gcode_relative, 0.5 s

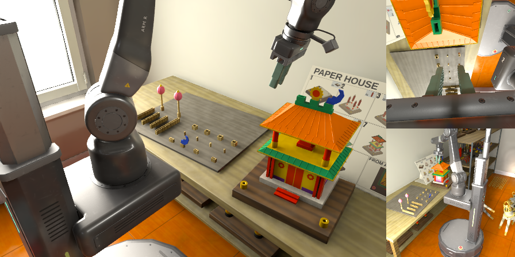R 439 -228 335, -3 26 -96, -100 -8 1, 24. Base. Camera -261 -605 651, 61 61 -52, 70 -72 -2

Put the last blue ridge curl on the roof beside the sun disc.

G91 G1 X-22.2 Y97.3 Z-66.3 A3.1 B0.2 C-0.2 S24.4
